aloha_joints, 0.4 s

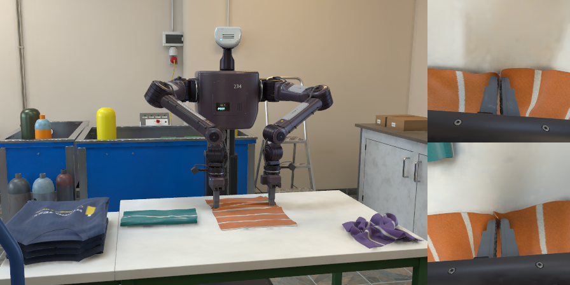R joints 92 25 -124 96 -56 -3 70, 452 -113 814, 2 0 -100, -100 1 -2, 5. L joints 88 28 -118 97 -61 -6 67, 443 118 814, 2 0 -100, 100 -1 2, 4. Torso joints 756. Base. Camera 2183 -396 1349, -98 15 -16, 15 99 0
[1.530, 0.491, -2.060, 1.690, -1.059, -0.109, 1.174, 0.03, 1.601, 0.428, -2.160, 1.668, -0.985, -0.047, 1.228, 0.05, 0.756, 0.000, 0.000, 0.000]

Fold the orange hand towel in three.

[1.531, 0.493, -2.060, 1.687, -1.059, -0.111, 1.171, 0.06, 1.601, 0.429, -2.160, 1.663, -0.986, -0.046, 1.225, 0.06, 0.756, 0.000, 0.000, 0.000]
